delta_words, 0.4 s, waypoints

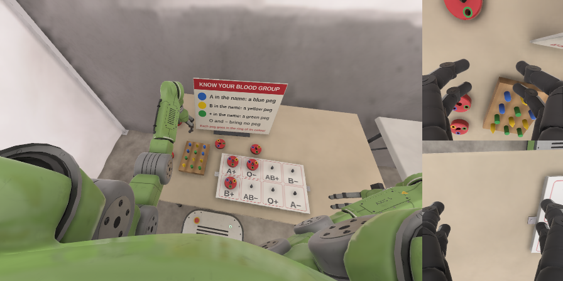R 558 656 85, 0 100 0, -99 0 16, 126, tips 18 -74 147, 18 74 147, -18 74 147, -18 -74 147. L -153 686 470, 0 100 -1, 100 0 6, 62, tips 18 39 146, 18 -39 146, -18 -39 146, -18 39 146. Base. Camera 766, 0 87 50, 100 0 0

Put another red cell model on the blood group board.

R right 0 L left 48 down 5 away 87 tipaway 1 ccw 4 close 1t500500500i500500500m500499500r500500500
